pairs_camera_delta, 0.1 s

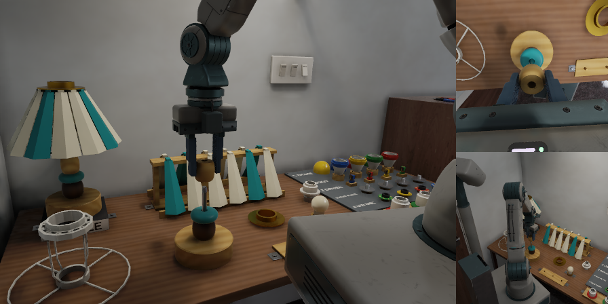R -45 30 609, -3 96 27, 90 -9 42, 39. Base. Camera 1157, 2 -96 -26

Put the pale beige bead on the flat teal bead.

position x=+0 y=+12 z=+3 grip=-2 | base forward=+0 left=+0 turn_left=+0.0
